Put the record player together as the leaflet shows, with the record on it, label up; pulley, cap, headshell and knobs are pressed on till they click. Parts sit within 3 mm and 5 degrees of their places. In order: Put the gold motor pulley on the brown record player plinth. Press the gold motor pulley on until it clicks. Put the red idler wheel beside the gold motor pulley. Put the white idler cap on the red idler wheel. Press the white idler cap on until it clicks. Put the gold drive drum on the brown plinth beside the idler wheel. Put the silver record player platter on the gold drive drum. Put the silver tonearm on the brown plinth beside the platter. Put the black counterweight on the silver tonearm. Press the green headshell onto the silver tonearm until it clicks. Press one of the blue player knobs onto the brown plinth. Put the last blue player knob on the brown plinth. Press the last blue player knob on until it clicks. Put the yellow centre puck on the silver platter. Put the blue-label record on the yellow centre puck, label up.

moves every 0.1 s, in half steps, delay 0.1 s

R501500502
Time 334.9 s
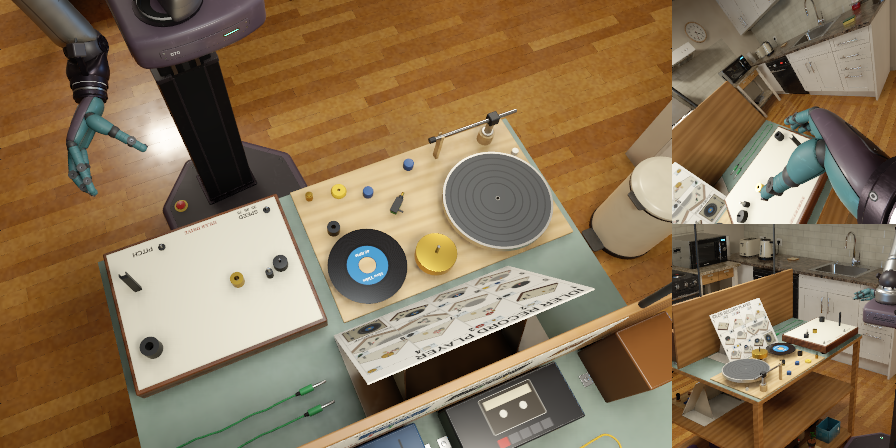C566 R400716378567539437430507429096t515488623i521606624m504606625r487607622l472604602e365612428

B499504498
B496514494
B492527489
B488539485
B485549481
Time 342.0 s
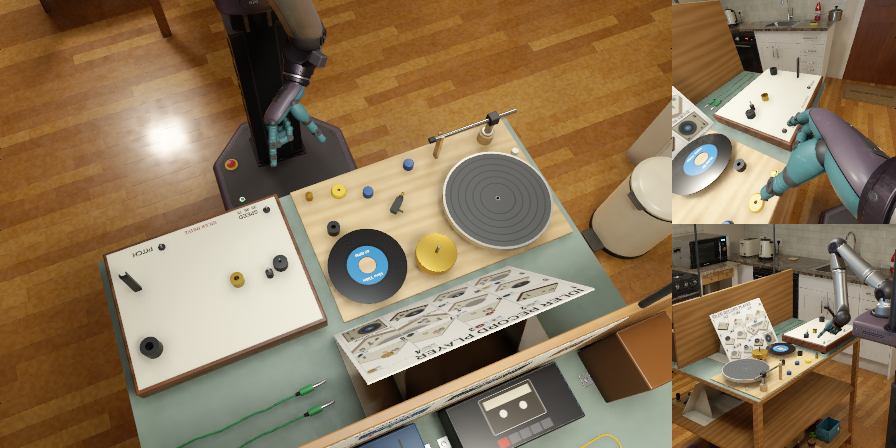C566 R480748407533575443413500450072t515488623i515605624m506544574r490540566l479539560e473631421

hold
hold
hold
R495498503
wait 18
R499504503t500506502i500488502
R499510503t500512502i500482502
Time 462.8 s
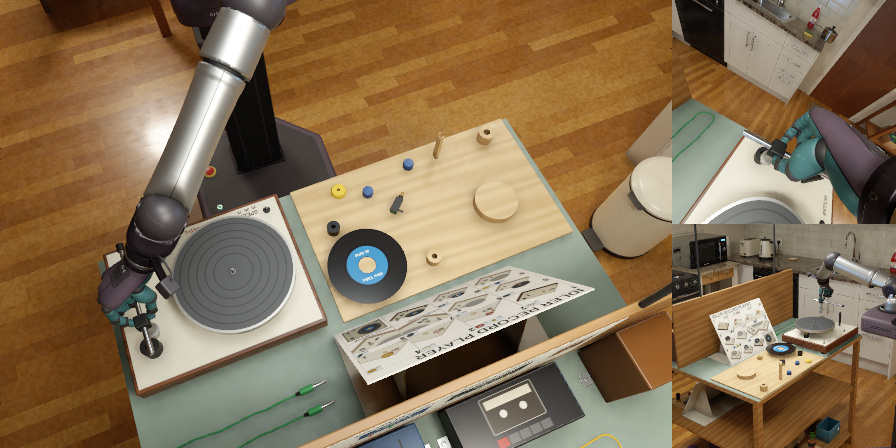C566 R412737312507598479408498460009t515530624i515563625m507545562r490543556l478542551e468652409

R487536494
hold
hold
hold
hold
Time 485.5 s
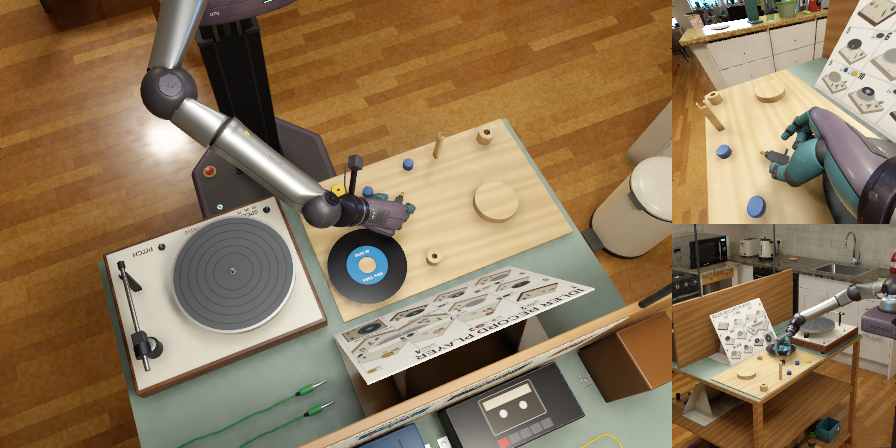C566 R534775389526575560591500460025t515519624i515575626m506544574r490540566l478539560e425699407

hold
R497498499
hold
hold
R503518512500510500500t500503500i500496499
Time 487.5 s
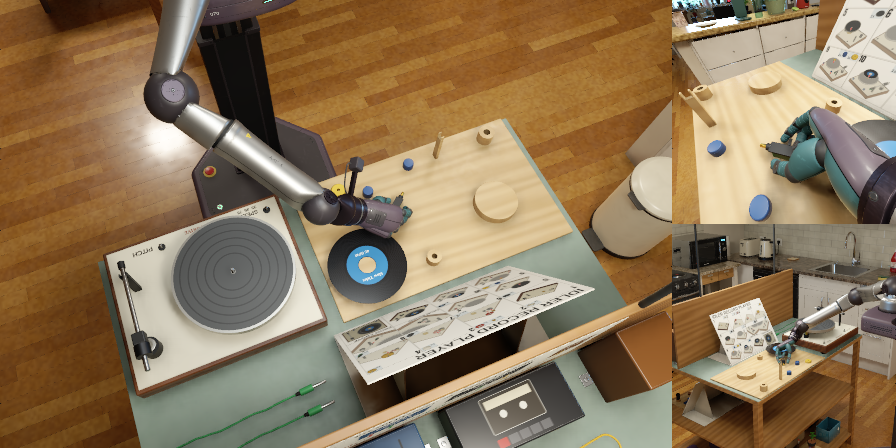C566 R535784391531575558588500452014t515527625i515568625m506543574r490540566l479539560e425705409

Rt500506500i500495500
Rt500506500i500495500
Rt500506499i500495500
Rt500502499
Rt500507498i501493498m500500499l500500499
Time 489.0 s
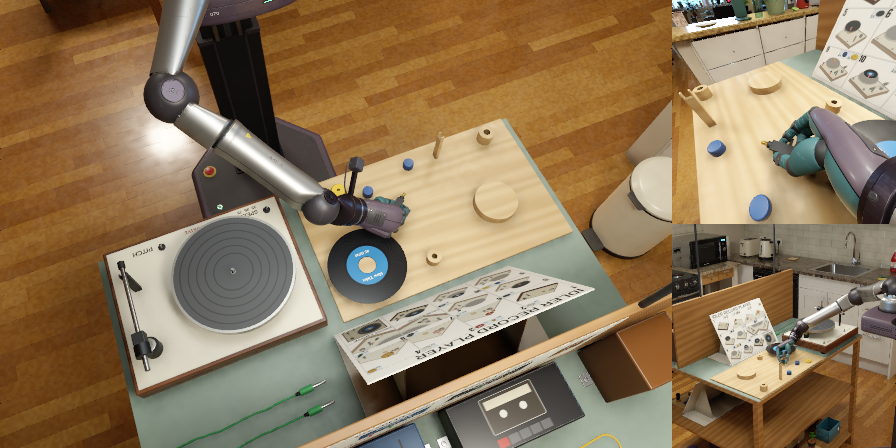C566 R535784391531575558588500452002t515536624i516561626m506544566r490541558l479540553e425705409

R491460501498496501500
R472448501491482505500m500501498r500501499l500501499
R448450504484466512500
R430454505478454518500
R420458504478448521500m500500499r499501499
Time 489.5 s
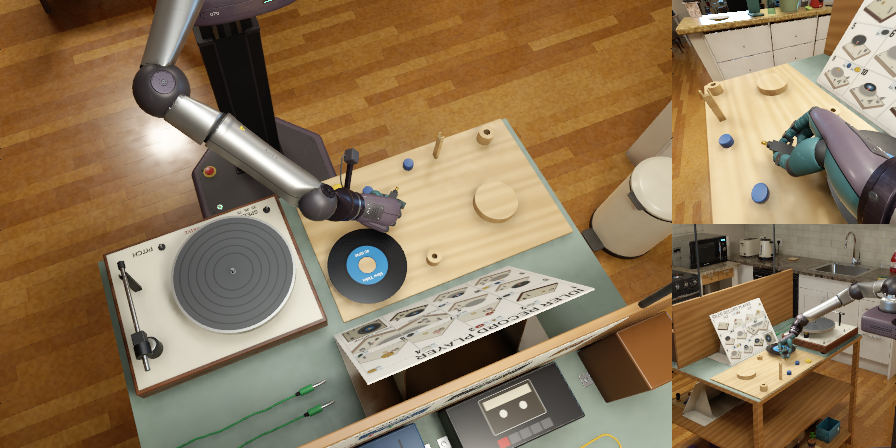C566 R529777391521580556593502463002t515536624i516561626m507545563r490542557l478542551e422697407

R419460505478446521500
R417460506476446522500
R417462506475446520500
R416462505475446520500
R416466505476446522500
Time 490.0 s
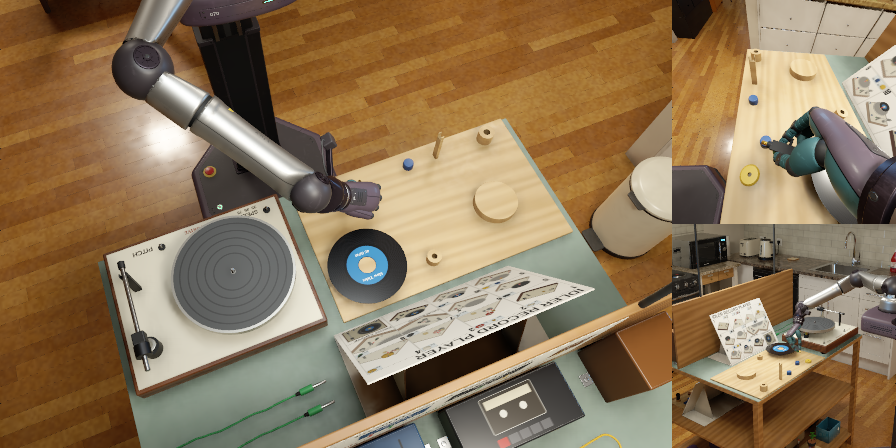C566 R511769392488590542599513500002t515536624i516561626m507545563r490542556l478542551e420681404

R415468503476446522500
R408468500477444524500
R400466498480446524500
R389468495481446526500
R383470492481446526500
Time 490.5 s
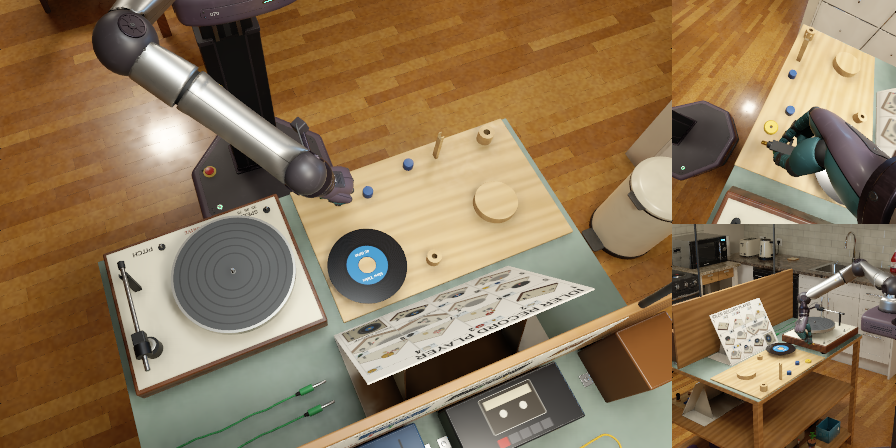C566 R490762391461591516588532535002t515536624i516561626m507545563r490542556l478542551e418666404

R381472489481446526500
R379474487482446528500
R383478485482446528500e477450519
R385480484483448527500e479452520
R386484483485446526500e478454521
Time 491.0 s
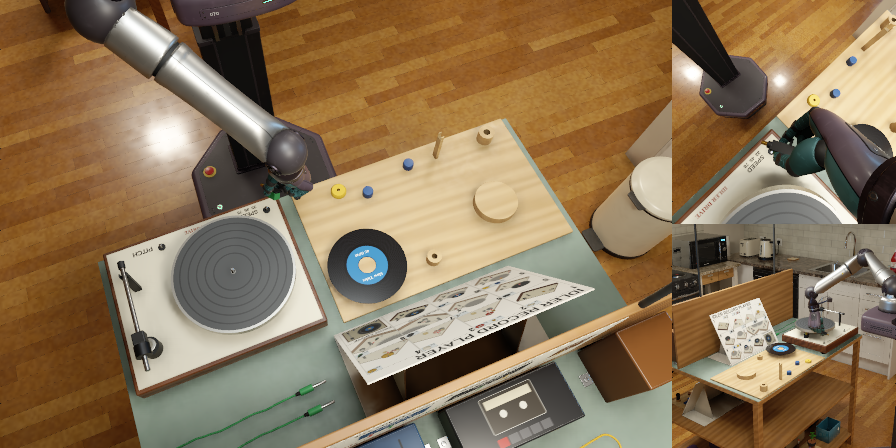C566 R464756387444581484561553559002t515536624i516561626m507545563r490542556l478542551e413652408

R387484480487444525500e479454523
R390488481491444524500e476462522
R391490480493442523500
R395492478495442522500
R398492476495442522500
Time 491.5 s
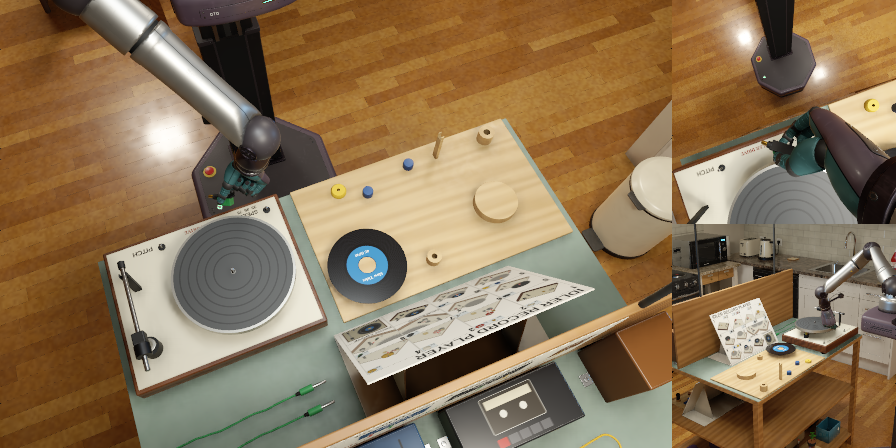C566 R440753381444569454522566572002t515536624i516561626m507545563r490542556l478542551e408643413

R405494476495442522500
R411496477495442522500
R419498479496442521500
R426498480499442522500
R434498480502444522500e484484517
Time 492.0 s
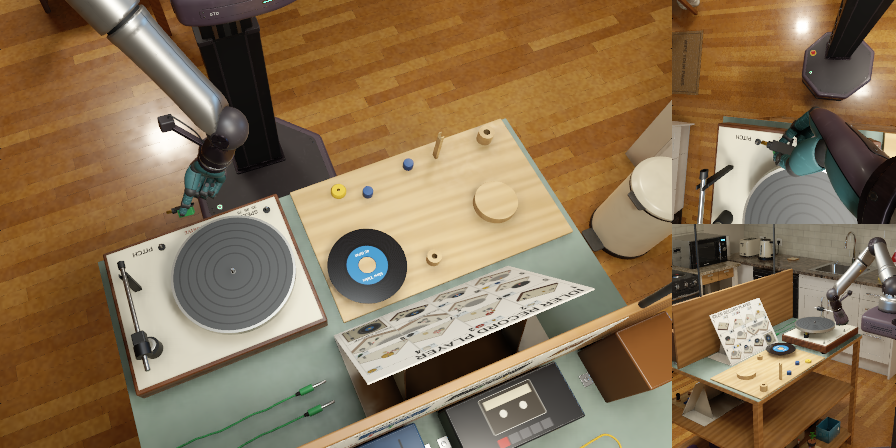C566 R421752374459559430480569570002t515536624i516561626m507545563r490542556l478542551e403636418

R440500478505444523500e483490515
R444500481505442523500
R446500481504442521500
R447500483504442521500t503517494
R449500482504442521500
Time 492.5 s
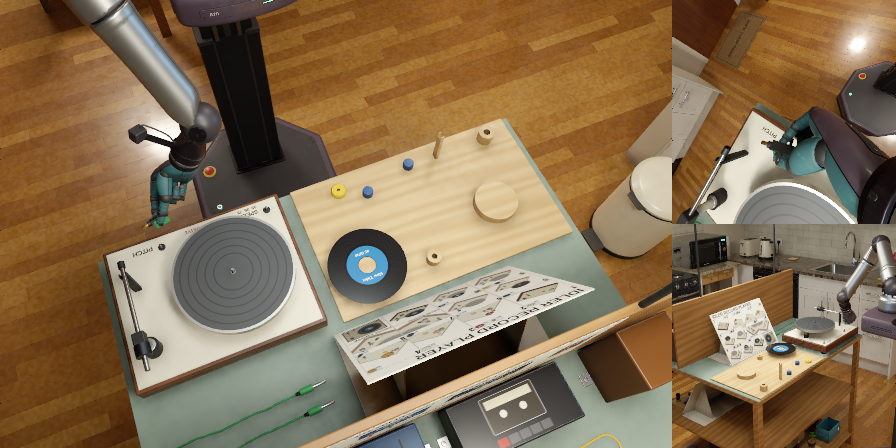C566 R409752369483557419442560555002t515536624i516561626m507545563r490542556l478542551e400633421

R452500483506444525500
R457500487507446526500
R462500488507446531500
R465498489508448532500
R466498490507448534500
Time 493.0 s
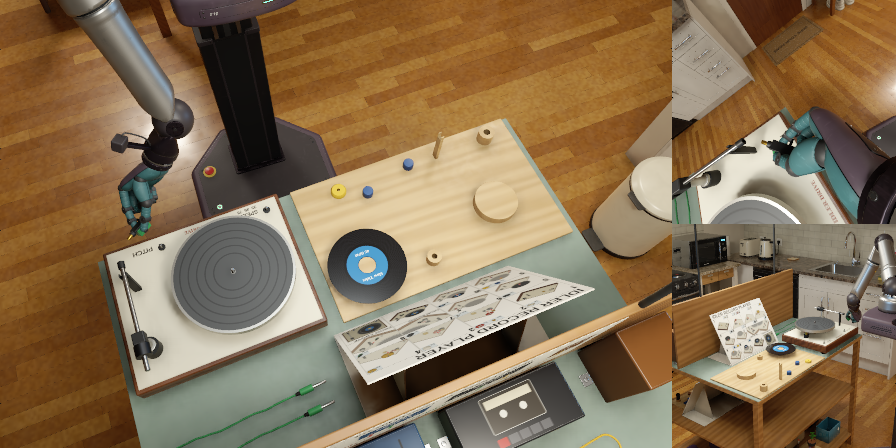C566 R400753365506560420414544527002t516536624i516561626m507545563r490542556l478542551e397632424

R466496490507448534500
R467498492507448534500
R469498491507450534500
R470498493507450534500
R471496492507450534500
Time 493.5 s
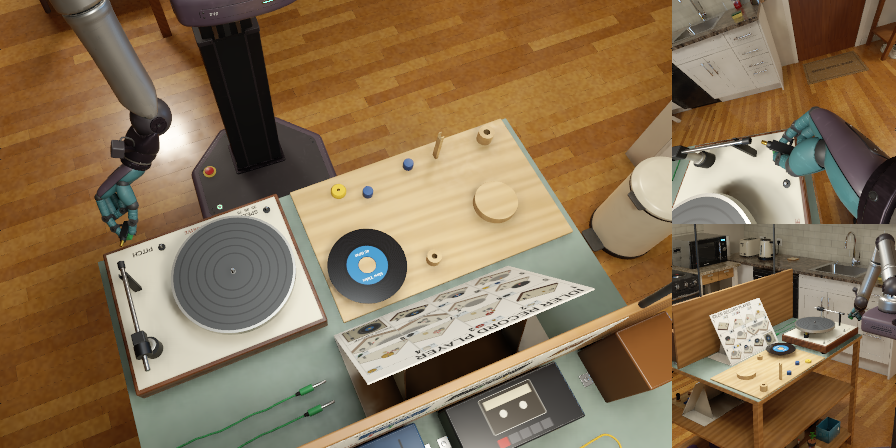C566 R394753363519567429402520492002t516536624i516561626m507545563r490542556l478542551e396631425

R476496491507448534500e483500510
R479498489508450532500e483502510
R485500483506460525500e489506505
R494504475502476515500e499508494
R501504476500488507500e505510490
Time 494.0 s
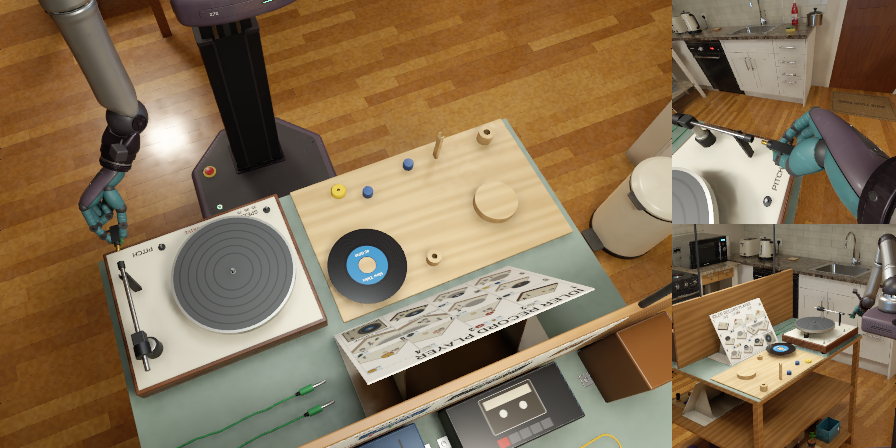C566 R389753360526576441409500459002t516536624i516561626m507545563r490542556l478542551e394632427

R502504480500496504500e505508490
R500502488e504504495
hold
R501498502
hold
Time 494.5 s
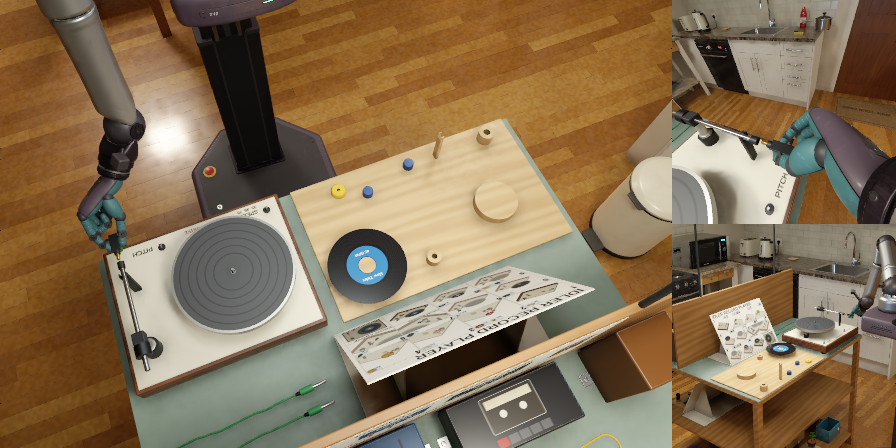C566 R389754357526577442410498456002t516536624i516561626m507545563r490542556l478542551e394633425

hold
hold
hold
hold
R502500503
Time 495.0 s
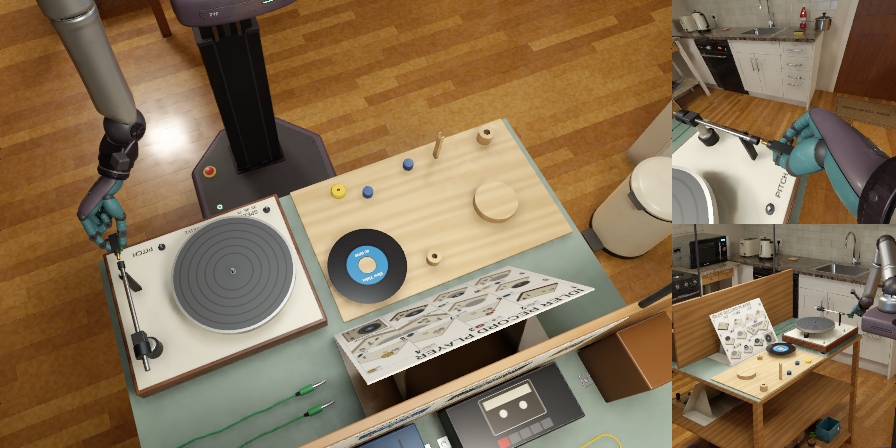C566 R389754357526577442410498456002t516536624i516561626m507545563r490542556l478542551e394633425

hold
hold
hold
hold
hold
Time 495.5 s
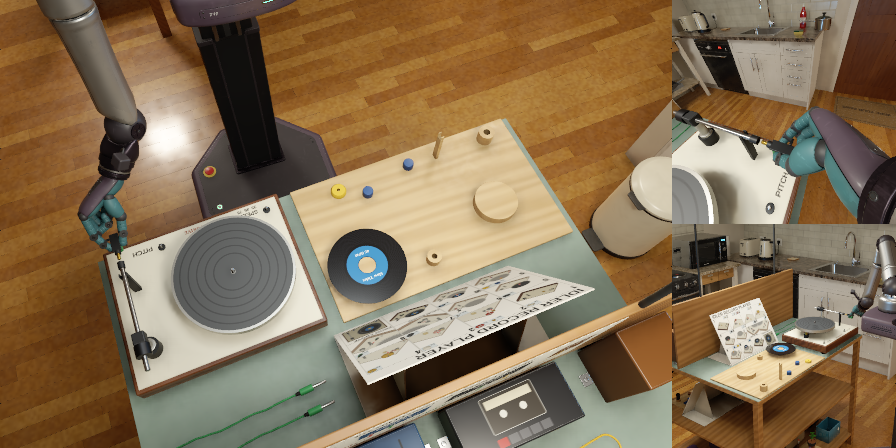C566 R389754357526577442410498457002t516536624i516561626m507545563r490542556l478542551e395633425

hold
hold
hold
hold
hold
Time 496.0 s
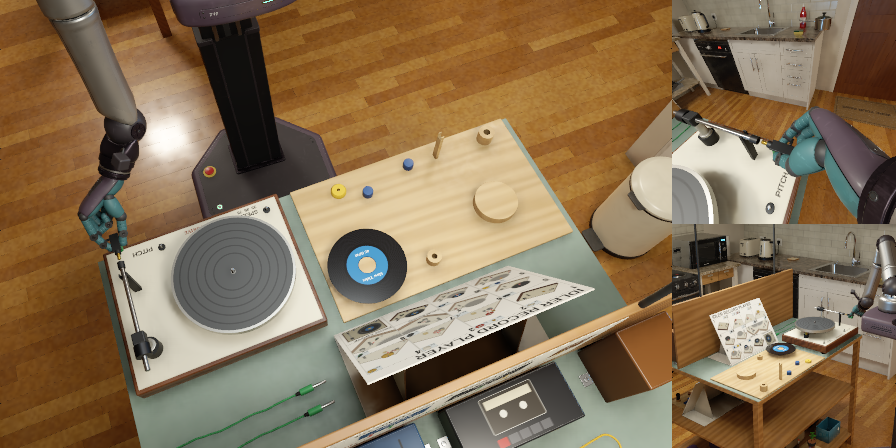C566 R389754357526577442410498457002t516536624i516561626m507545563r490542556l478542551e394633425

hold
R502498499500496500500
R502496496499496503500
R503496493499496503500
R505498492
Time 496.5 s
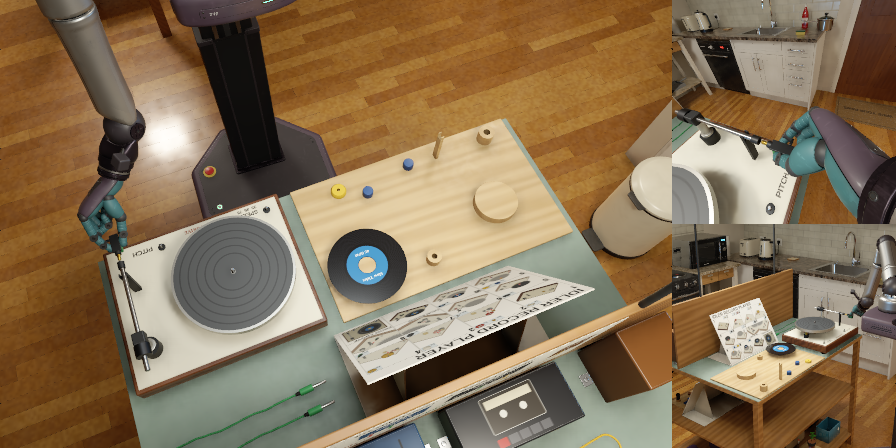C566 R389754356527577442411497455002t516536624i516561626m507545563r490542556l478542551e394633425

R505498492
R505498492
R504498495
hold
hold
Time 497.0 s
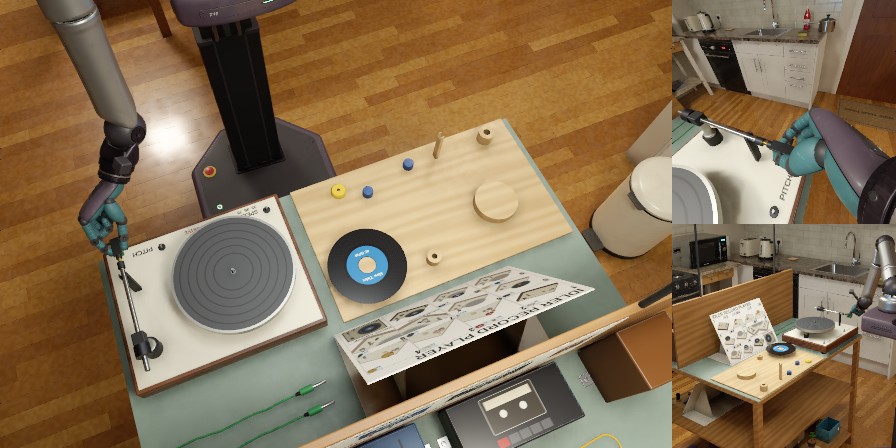C566 R390754354527577442411497455002t516536624i516561626m507545563r490542556l478542551e395634424

R501498502
Rt502516494i503482493
hold
hold
hold
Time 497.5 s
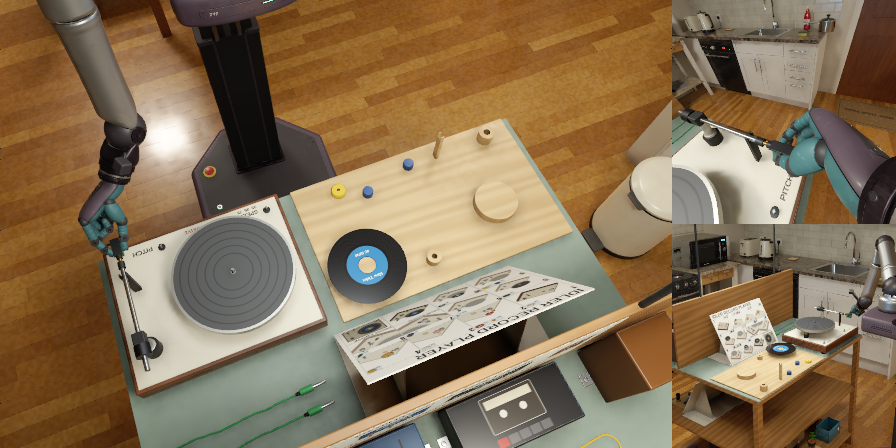C566 R390754354527577442411497455002t516536624i517561625m507545563r490542556l478542551e396634424

hold
hold
hold
hold
hold
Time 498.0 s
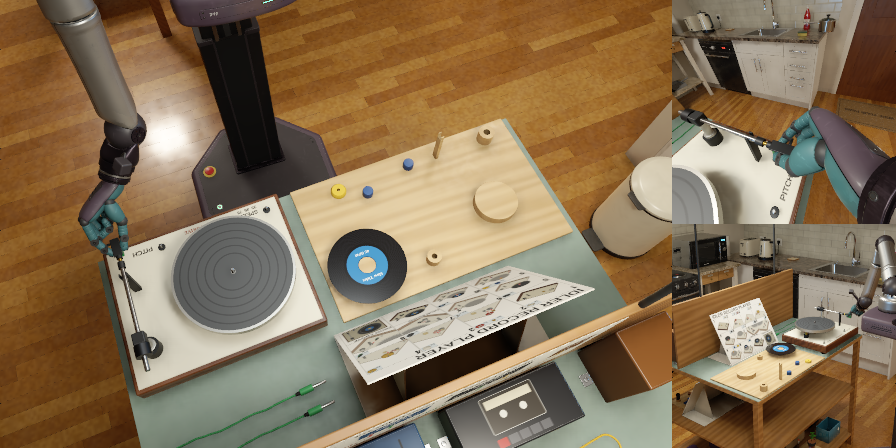C566 R390754354527577442411497455002t516535624i517561625m507545563r490542556l478542551e396634424

hold
hold
R504498495
R507498489
R508498486
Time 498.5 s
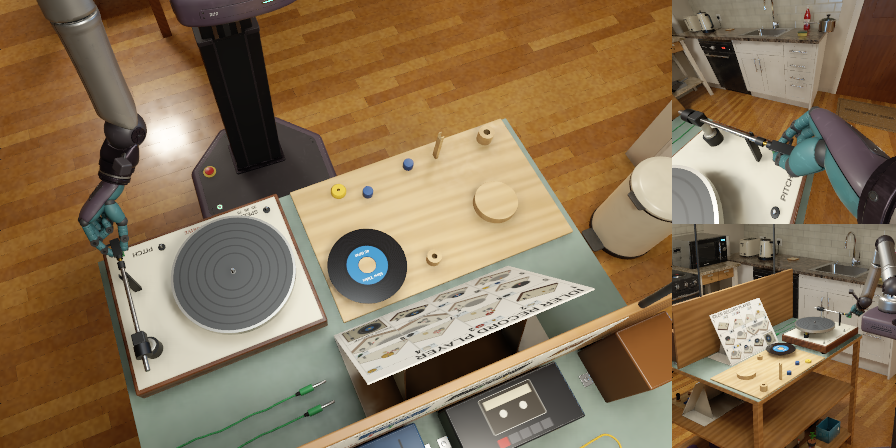C566 R390754354527577442411497455002t516535624i517561625m507545563r490542556l478542551e396634424

R507498489
R505498492
R505498492
hold
R505500497
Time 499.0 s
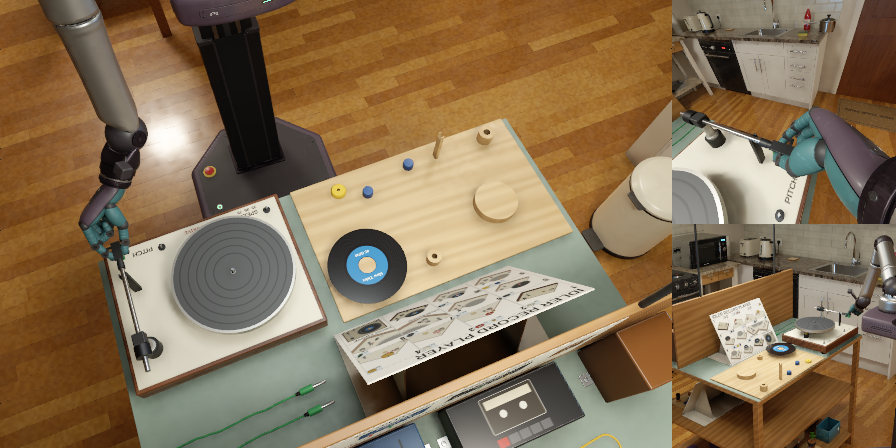C566 R391754352526577442411497455003t516535624i517560625m507545563r490542556l478542551e397634423

R500500507
R497500518
R495500519
hold
hold
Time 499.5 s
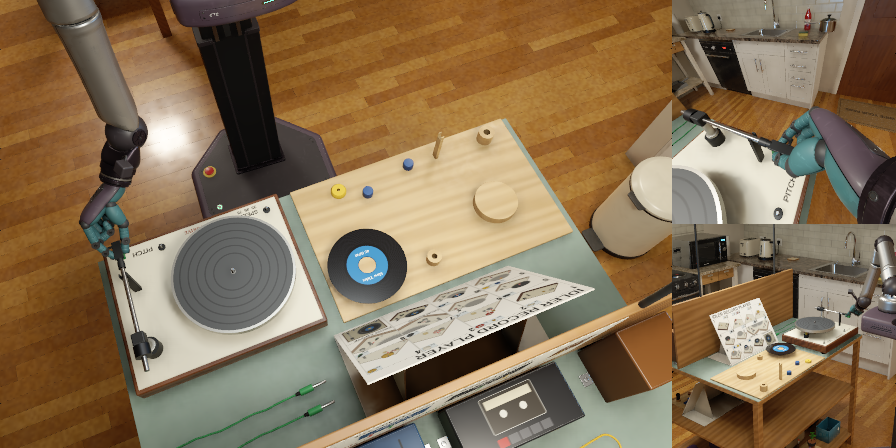C566 R391755353527577442411496454003t517535624i517561625m507545563r490542556l478542551e396634423

R497496511
hold
hold
hold
hold
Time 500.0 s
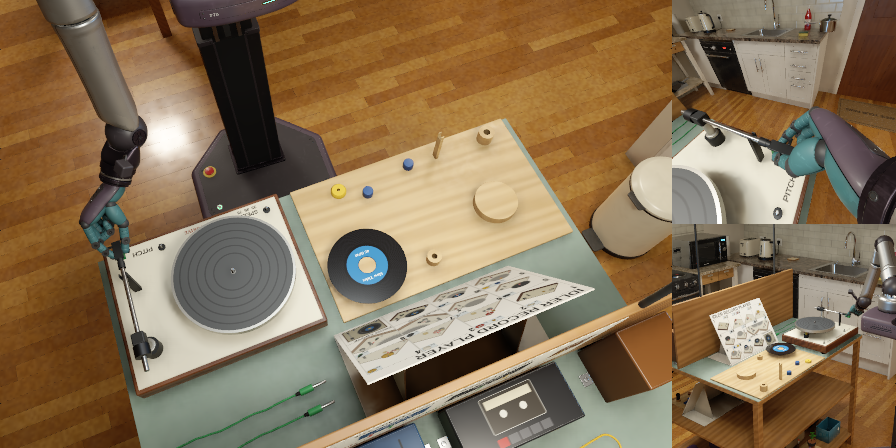C566 R391755353527577442411496454003t518535624i517561625m507545563r490542556l478542551e396634423

hold
hold
R499496506t501515495i501485494
R500496500t500506498i500494498
R500496500t500499500i500501500
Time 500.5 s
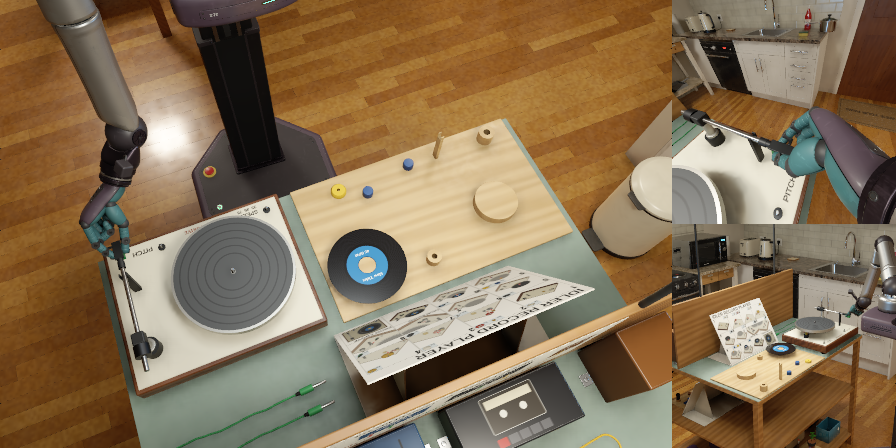C566 R391755353527577442411497454003t517535624i517561625m507545563r490542556l478542551e396634424

Rt500497500i500503500
R499496503t501496500i501504500
R500490504t499485500i500513500m500499504r500500503l501498502
R504470514t499487500i499511500m500499506r500499504l501498503
R513454525500498500500t498491500i498506500m500500506r501497504l500498505
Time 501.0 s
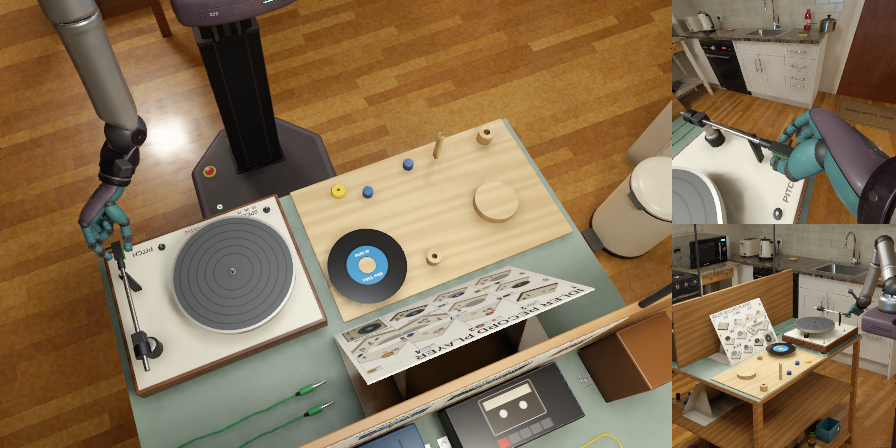C566 R391754353527577442411496454018t517525625i517571626m507544565r490542558l478540552e396633424

R548466541499492498500t499498500m500500506r500499505l500499504
R587490554499486498500t499500500m500500505r500499505
R622512561499482498500m500500504r500500504l501500502
R639518565499482498500l501500502
R645518568501482497500r500500502
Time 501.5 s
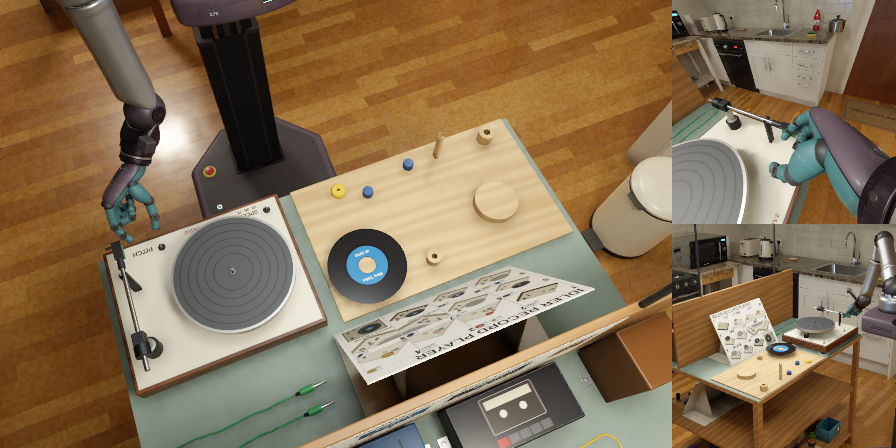C566 R406750362531577444415497448024t515520625i515574625m507544573r490540565l479539558e399628425

R645514571501482497500r500500501l500500502
R644510574499480498500l500500501
R644508574499476498500
R645506571499474498500
R646504570500472496500e554536462
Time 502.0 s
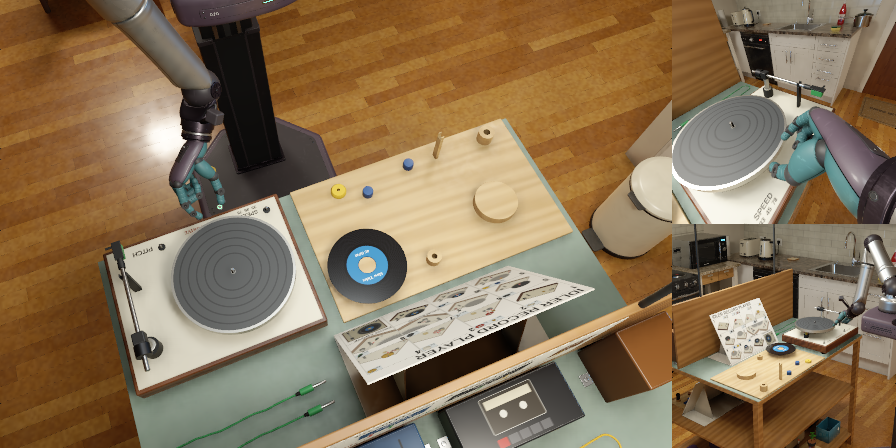C566 R438753377540576449423498436024t515520625i515574625m507544574r490540566l479539560e410632417

R646504570500474496500
R645504571500476496500
R645504571499476498500
R643504569499476498500
R643508569499474498500
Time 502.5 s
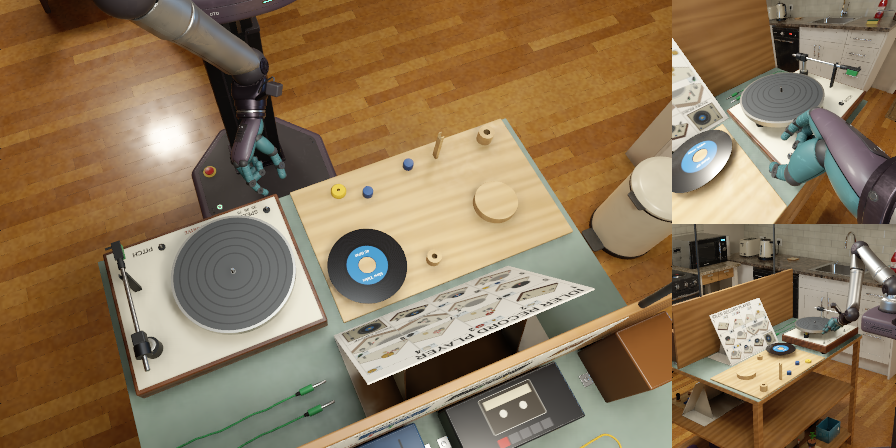C566 R470754392550575458437499423024t515520625i515574625m507544574r490540566l479539560e425641409

R642512570500474496500
R638518568500474496500
R631522565500476496500e598558491
R624526560499480498500e594560496
R615530556499484498500
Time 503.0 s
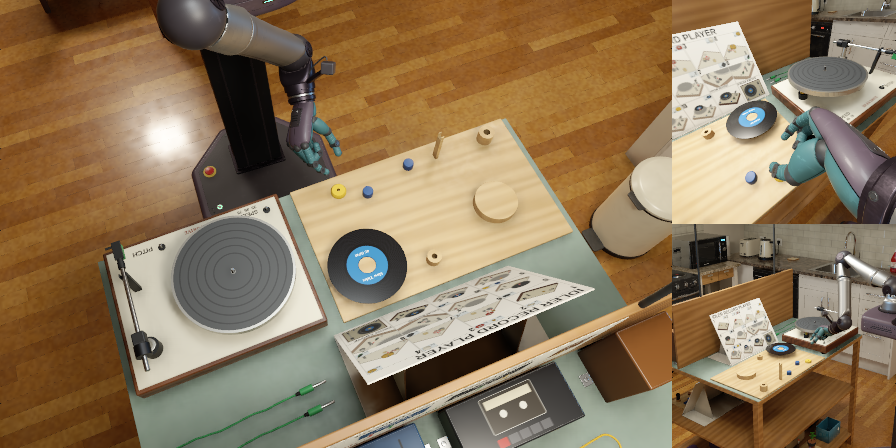C566 R500757406559574468452500412024t515520625i515574625m507544574r490540566l479539560e447652404

R608538553499486498500
R602548552499486498500
R598558548501484497500
R594564546501484497500
R585564542501484497500
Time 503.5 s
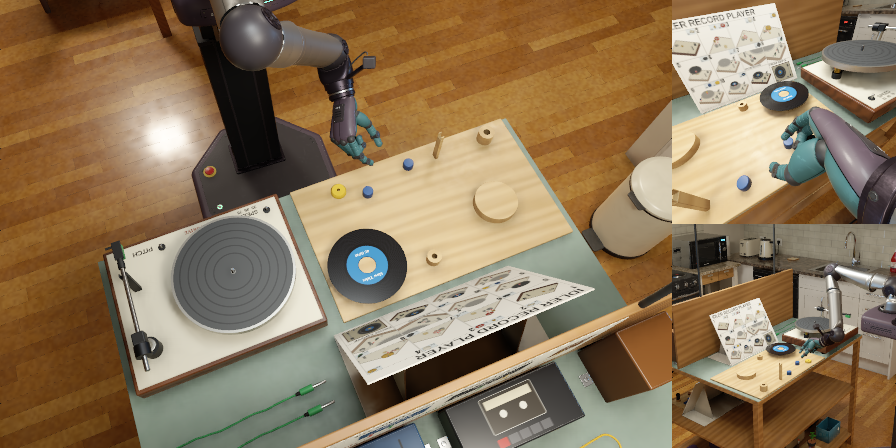C566 R523767417563573474462500407024t515520625i515574625m507544574r490540566l479539560e467666406

R571556536499486498500
R546538526500490500500
hold
hold
hold
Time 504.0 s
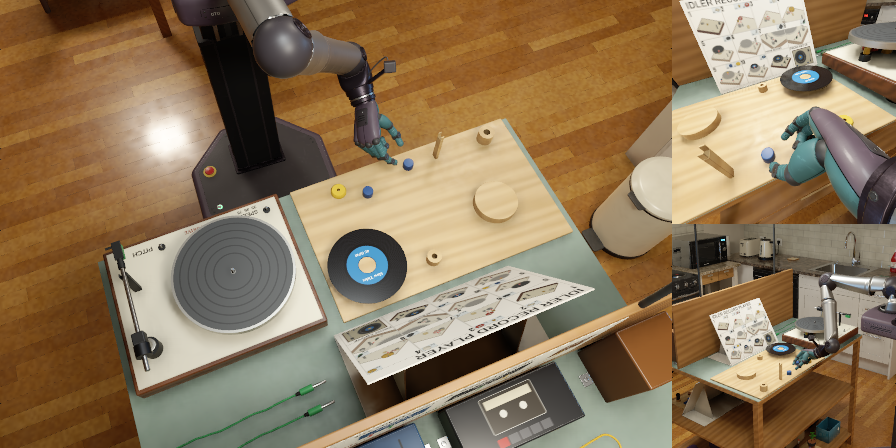C566 R536777423565573479469500405024t515520625i515574625m507544574r490540566l479539560e478677411

hold
hold
hold
R494498499
hold
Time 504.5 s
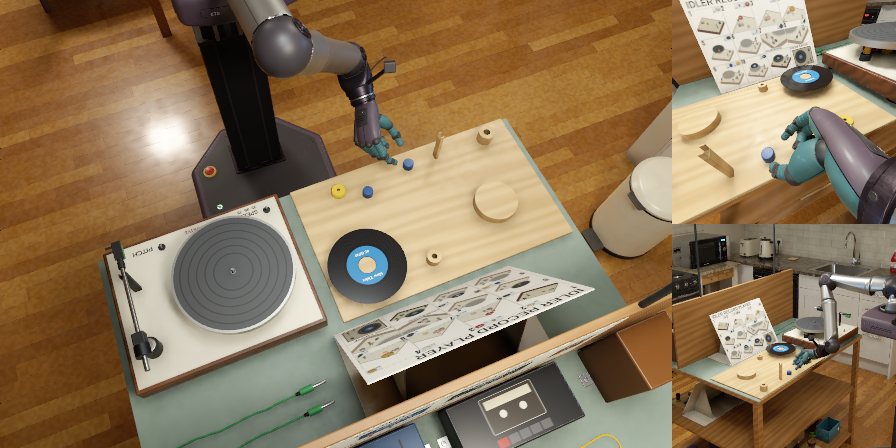C566 R536777423565573479469500405024t515520625i515574625m507544574r490540566l479539560e478677411

hold
hold
hold
R511510495
R524522493
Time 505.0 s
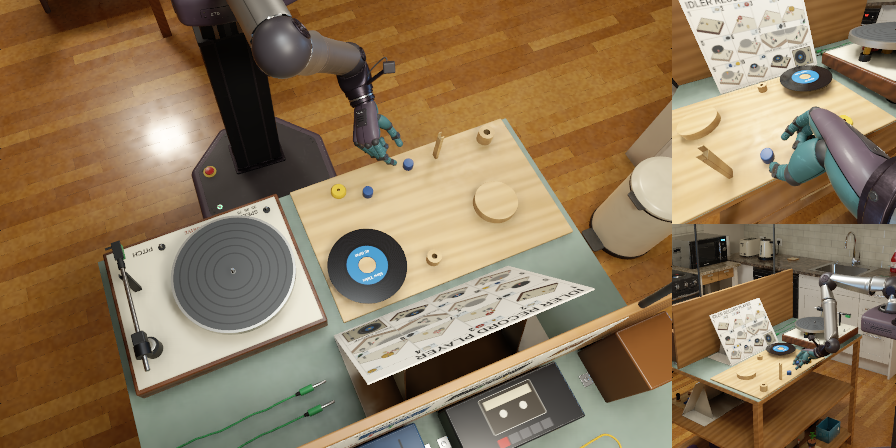C566 R535777423565573479469500405024t515520625i515574625m507544574r490540566l479539560e478676411

R531530490
R530530491
R524528493499500498500
R517528494
R510518496
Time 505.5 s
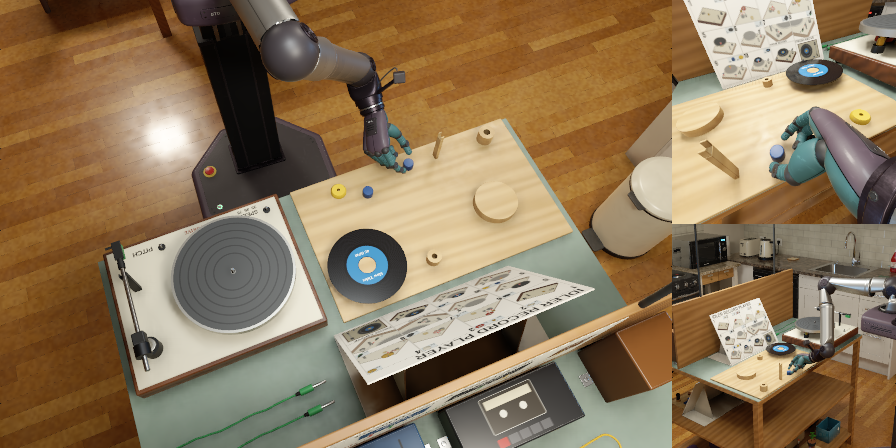C566 R541783421565573479469500405024t515520625i515574625m507544574r490540566l479539560e481681413

hold
hold
R498500501
hold
hold
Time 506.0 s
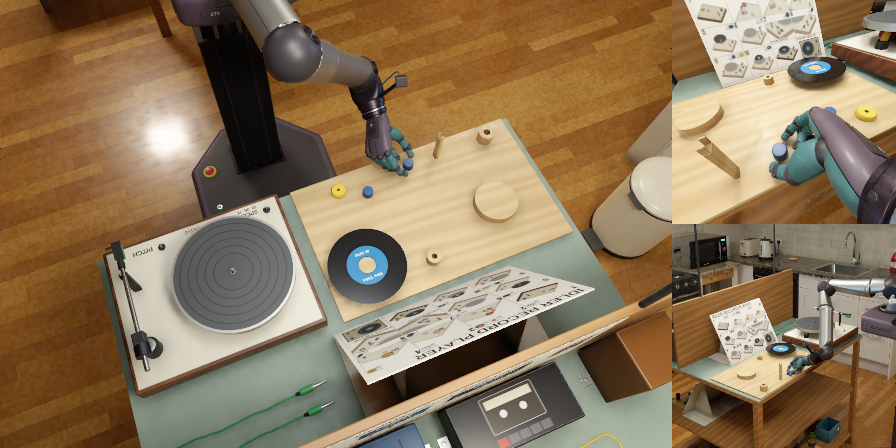C566 R543785420565573479469500405024t515520625i515574625m507544574r490540566l479539560e482683413

R498498501t500506500i500495500
hold
Rt500506500i500495500
Rt500505500i500495500
Rt500505500i500495500
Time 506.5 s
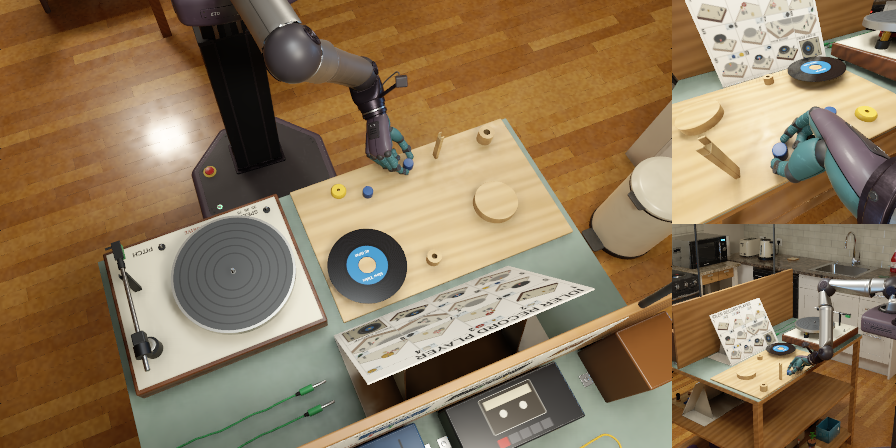C566 R543785420565573479469500405015t515526625i516569626m507544574r490540566l479539560e482683413

Rt500505500i500495500
Rt500501499i500498499
Rt500506498i501493498m500500499r500500499l500500499
Rt500512496i501488496m500500497r500500497l501500497
Rt501515496i502486496
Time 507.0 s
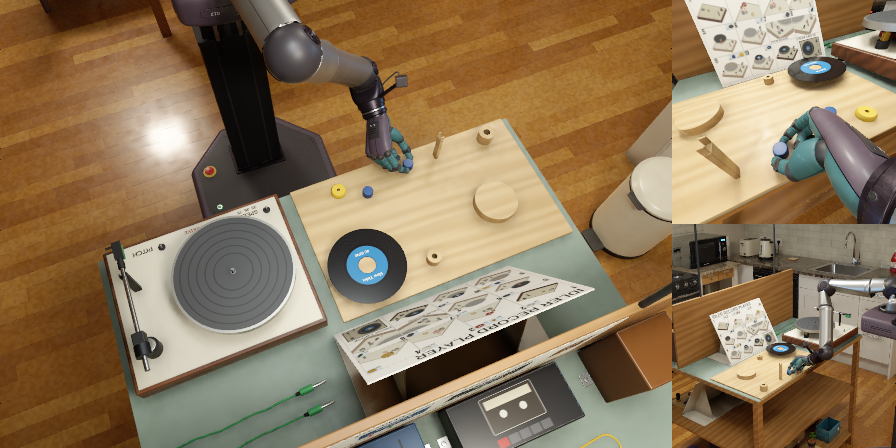C566 R543785420565573479469500405011t515529624i516565625m507544573r490540565l479539559e482683413

Rm500500497r500500497l501501497
Rm500500497r500500497l501501497
Rm500500497r500500497
Rm500500497r500500497l500500498
hold
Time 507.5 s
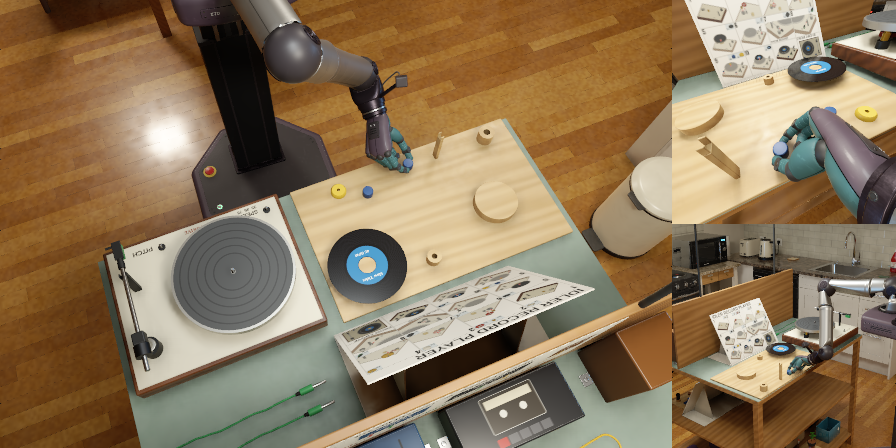C566 R543785420565573479469500405010t515530624i516564625m507544568r490540561l479540554e482683413

Rm500500497r500501497l500500498
R496496500
R486480497500502500500m500500497l500501498
R471464492500508500500m500501498r499501499
R439456477500516500500e457472475
